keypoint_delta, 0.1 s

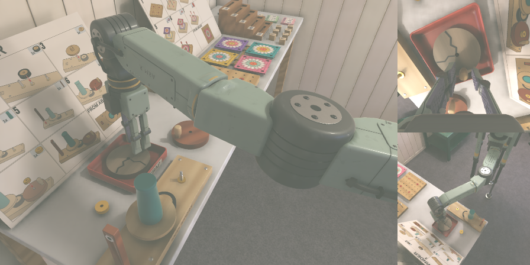R -145 435 492, 0 100 0, -69 0 73, 33. Camera 485, 1 64 77, 100 -1 0

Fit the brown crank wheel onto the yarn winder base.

R501484500500500501499500500
